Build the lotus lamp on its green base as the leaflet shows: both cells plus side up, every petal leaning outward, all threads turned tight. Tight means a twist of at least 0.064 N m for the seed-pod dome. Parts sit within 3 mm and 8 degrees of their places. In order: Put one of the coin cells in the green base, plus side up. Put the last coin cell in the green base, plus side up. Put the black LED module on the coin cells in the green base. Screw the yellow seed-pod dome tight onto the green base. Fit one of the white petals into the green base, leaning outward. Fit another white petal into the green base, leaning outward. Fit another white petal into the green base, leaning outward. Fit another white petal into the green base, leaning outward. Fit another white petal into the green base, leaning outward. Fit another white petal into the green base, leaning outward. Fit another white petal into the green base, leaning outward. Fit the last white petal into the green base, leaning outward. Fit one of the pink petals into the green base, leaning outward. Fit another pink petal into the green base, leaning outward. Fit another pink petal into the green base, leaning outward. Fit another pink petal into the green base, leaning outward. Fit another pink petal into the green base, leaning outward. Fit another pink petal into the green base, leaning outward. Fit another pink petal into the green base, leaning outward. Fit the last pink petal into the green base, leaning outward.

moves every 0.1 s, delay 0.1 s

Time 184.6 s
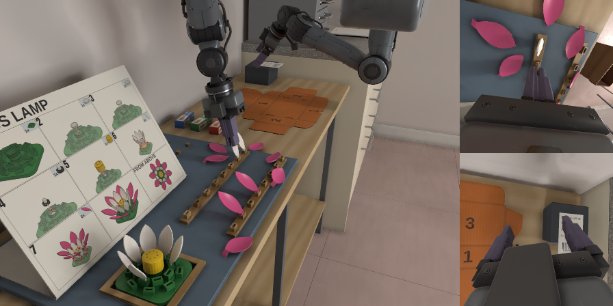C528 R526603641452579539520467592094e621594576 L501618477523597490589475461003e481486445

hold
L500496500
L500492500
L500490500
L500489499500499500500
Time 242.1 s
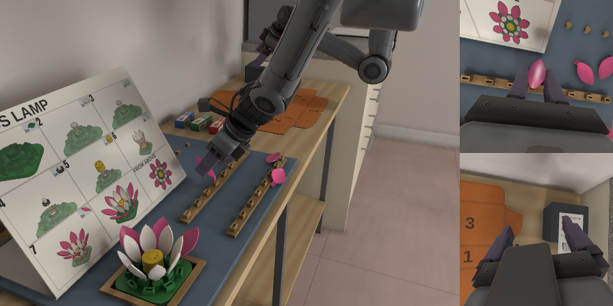C528 R526603641452579539520467592094e621594575 L484619448446581524540500592031e535505383

L500503500
L501504499
L501504499
L500502500
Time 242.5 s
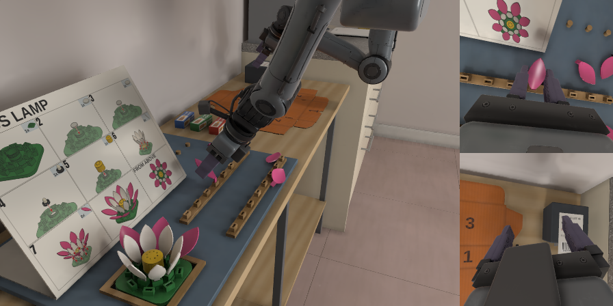C528 R526603641452579539520467592094e621594575 L484621448446581524540500592031e534505383

hold
hold
L500502500
L500503500500500500512
hold
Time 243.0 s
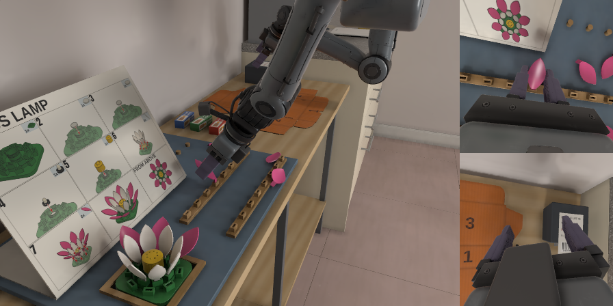C528 R526603641452579539520467592094e621594575 L484621448446581524540500592031e533506383

hold
hold
hold
hold
